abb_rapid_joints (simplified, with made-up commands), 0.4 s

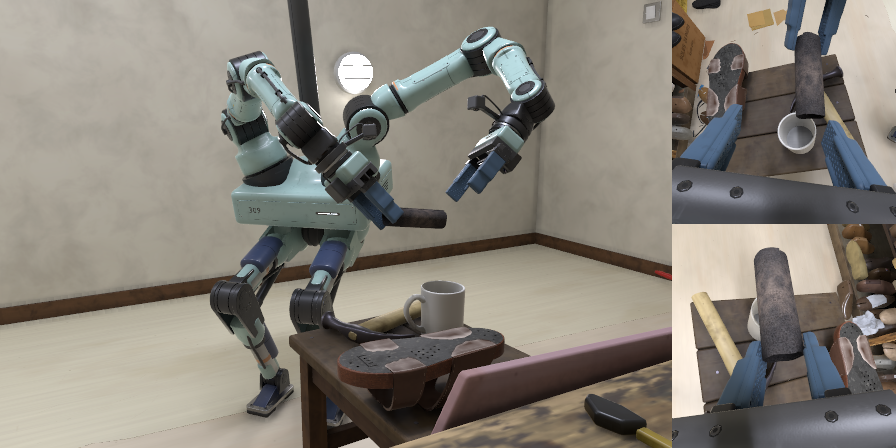R joints -44 68 -8 53 31 49 57, 348 341 629, -17 66 -73, 66 62 41, 39. L joints 115 44 88 99 -4 49 64, 274 467 674, 57 -47 -68, -80 -52 -30, 80. Torso joints 77. Camera 1272 584 811, -92 -34 -20, -34 94 -2
T_ROB_R: MoveAbsJ [-43.8,67.5,-7.7,52.8,30.9,49.1,56.9], v10, fine, tool0;
T_ROB_R: g_MoveTo 38.7;
T_ROB_L: MoveAbsJ [115.4,43.8,87.8,99.2,-3.6,48.9,64.4], v10, fine, tool0;
T_ROB_L: g_MoveTo 80.3;
Set_torso [77.2];

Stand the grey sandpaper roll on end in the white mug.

T_ROB_R: MoveAbsJ [-50.7,68.2,-11.6,51.5,22.2,46.5,49.8], v80, fine, tool0;
T_ROB_R: g_MoveTo 33.5;
T_ROB_L: MoveAbsJ [114.5,45.0,86.1,90.6,-3.7,56.8,62.6], v150, fine, tool0;
